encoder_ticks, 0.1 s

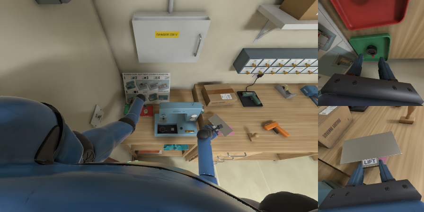R joints -5 -8 93 -44 -56 -116, 506 -302 922, 56 -52 -65, -68 -73 0, 44. L joints 8 27 43 -35 -66 90, 569 402 856, 5 53 -84, -100 9 0, 45. Torso joints 832. Base. Head 15 57. Camera 98 17 1744, 52 14 -84, 25 -97 0
1985,1962,3101,1552,1414,731,44,2139,2353,2538,1653,1295,3076,45,832,0,0,2048,2215,2701

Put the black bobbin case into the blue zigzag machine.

1985,1961,3101,1550,1415,733,34,2145,2379,2471,1642,1333,3097,45,832,0,0,2048,2214,2701
